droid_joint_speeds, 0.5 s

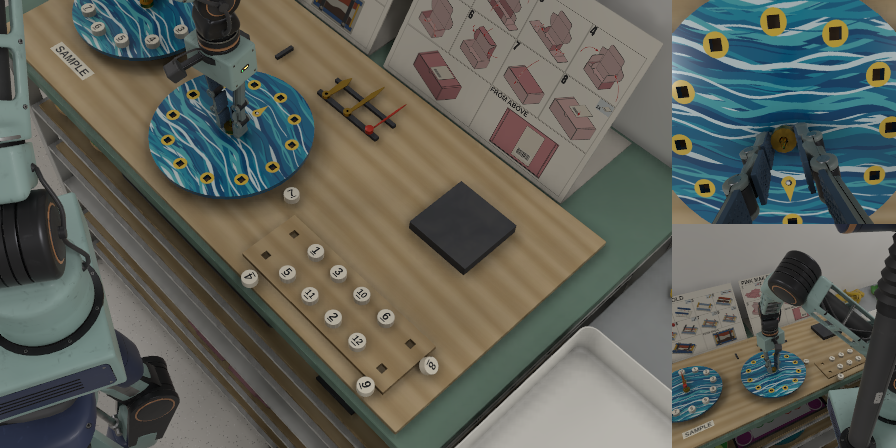R joints -81 46 -47 110 47 46 155, 362 326 66, 0 0 -100, -53 85 0, 24. Torso joints 427. Base. Camera 187 -651 1192, 20 53 -83, 94 -35 0

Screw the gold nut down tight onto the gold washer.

[0.03, -0.03, 0.05, 0.00, -0.04, -0.03, -0.18, 0.71, 0.000, 0.000, 0.000, 0.000]
